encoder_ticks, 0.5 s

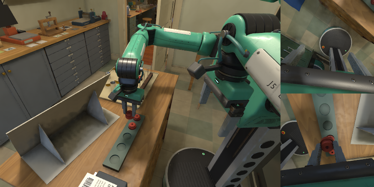R joints 95 17 -93 95 -85 88 14, 554 16 159, -1 0 -100, 91 -42 -1, 30. L joints 111 54 -72 137 124 -104 88, 333 210 330, 0 0 -100, 0 -100 0, 110. Torso joints 649. Base. Camera 556 487 614, -8 -80 -60, -100 7 3
3126,2236,992,3131,1078,3050,2202,30,3308,2667,1224,3602,3459,869,3052,110,649,0,0,2048

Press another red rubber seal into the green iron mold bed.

3039,2198,937,3073,992,2973,2188,1,3308,2667,1224,3602,3460,869,3052,110,649,0,0,2048
